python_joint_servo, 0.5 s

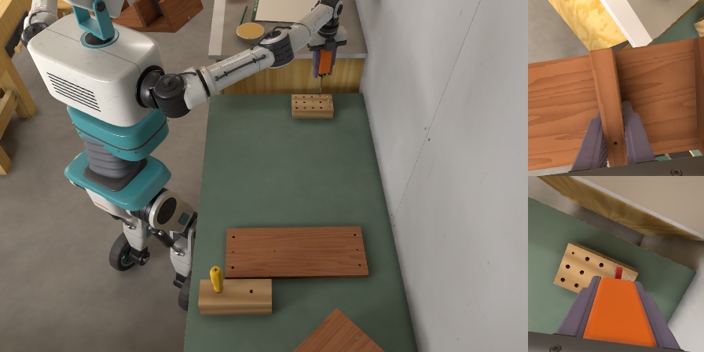R joints 100 35 -116 37 -68 84 133, 612 -428 152, 2 1 -100, 71 -70 0, 42. L joints 104 41 -72 102 -67 98 68, 419 116 338, 2 -29 -96, 0 -96 29, 18. Torso joints 367. Base. Camera -606 -900 1180, 54 32 -78, 50 -87 -1
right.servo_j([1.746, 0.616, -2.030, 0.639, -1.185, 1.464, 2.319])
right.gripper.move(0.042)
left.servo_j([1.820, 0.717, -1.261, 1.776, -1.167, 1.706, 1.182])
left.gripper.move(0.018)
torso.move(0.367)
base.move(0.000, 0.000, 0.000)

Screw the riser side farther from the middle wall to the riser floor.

right.servo_j([1.761, 0.634, -2.031, 0.677, -1.188, 1.467, 2.336])
right.gripper.move(0.032)
left.servo_j([1.837, 0.706, -1.260, 1.768, -1.162, 1.727, 1.190])
left.gripper.move(0.000)
